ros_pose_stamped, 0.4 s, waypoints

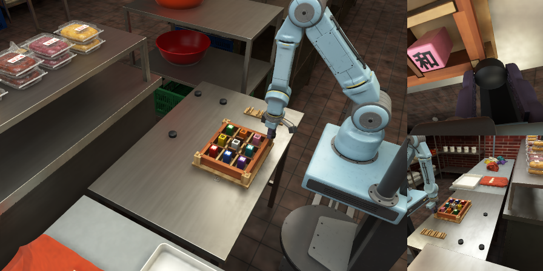R 369 33 72, -1 1 -100, -7 -100 -1, 35. Camera 142 1046 938, 35 -67 -66, -88 -48 3
pose: {position: {x: 0.3687, y: 0.0331, z: 0.0721}, orientation: {x: -0.999, y: 0.036, z: 0.003, w: 0.003}}
gripper: {position: 0.0347}

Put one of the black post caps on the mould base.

pose: {position: {x: 0.3686, y: 0.0332, z: 0.0658}, orientation: {x: -0.999, y: 0.036, z: 0.003, w: 0.004}}
gripper: {position: 0.0249}
